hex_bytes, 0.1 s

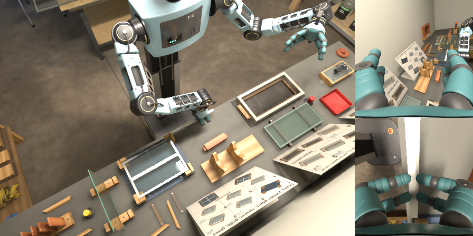R 119 1165 549, 1 100 -1, 51 -1 -86, 6, tips 19 -12 107, 19 11 107, -19 11 107, -19 -11 107. L 503 716 637, -52 7 -85, -82 23 52, 112, tips 19 66 131, 19 -66 131, -19 -66 131, -19 66 131. Base. Camera 1210, 0 90 43, 100 0 0

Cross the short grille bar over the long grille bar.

7EB8126DB79E80A8BAFFF800800800800800800800800800800800800803804800800800800000800800800800800800800800800800800800800800800
